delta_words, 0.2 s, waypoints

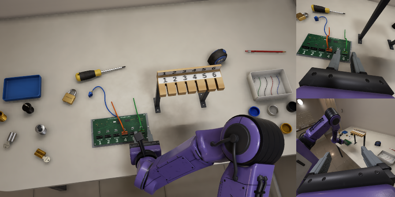R 530 556 52, -87 31 39, 42 4 91, 94. L -5 918 255, -10 65 75, 99 0 13, 34. Camera 989, 1 92 40, 100 -2 0

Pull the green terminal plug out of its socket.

R right 0 L left 1 down 18 away 7 close 4
